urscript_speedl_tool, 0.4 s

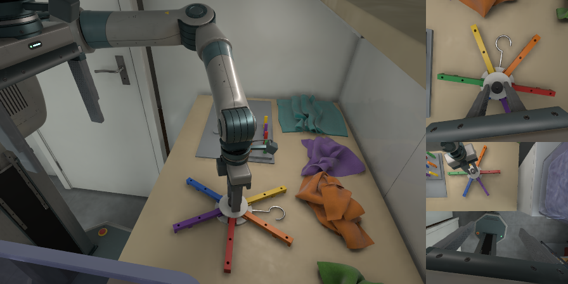R -252 235 321, 0 100 0, -32 0 -95, 128. L 44 550 429, 0 100 0, 16 0 -99, 42. Base. Camera 592, -2 62 79, 100 3 0

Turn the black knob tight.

speedl(in_tool([0.000, 0.000, 0.000, 0.00, 0.00, 0.00]), a=5) # right
rq_move(0) # right
speedl(in_tool([0.001, 0.000, -0.002, 0.00, -0.01, -0.83]), a=5) # left
rq_move(172) # left
set_base([0.000, 0.000, 0.000])
